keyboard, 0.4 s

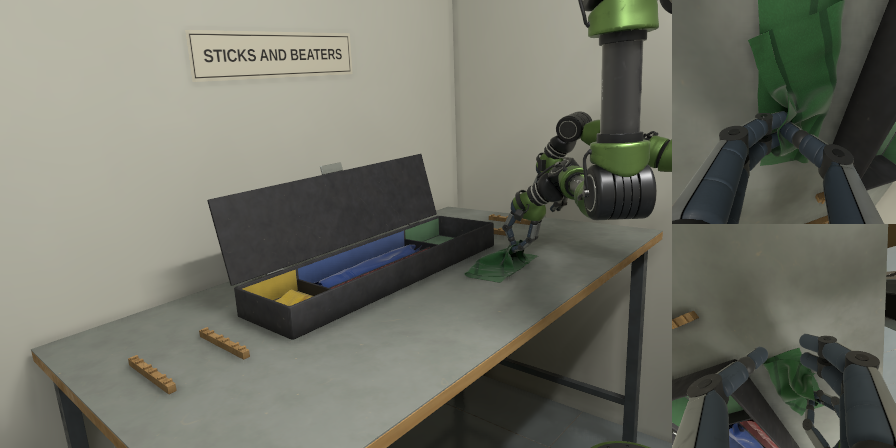R 593 362 1527, -6 100 -6, 48 -2 -88, 35, tips 0 -27 145, 12 25 146, -12 25 146. L 453 434 1389, -21 95 23, -70 -31 64, 0, tips 0 4 145, 12 -3 147, -12 -3 147. Base. Camera 1295, -2 24 97, 100 8 0

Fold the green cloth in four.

L> d4 f13 s5 i6 j6
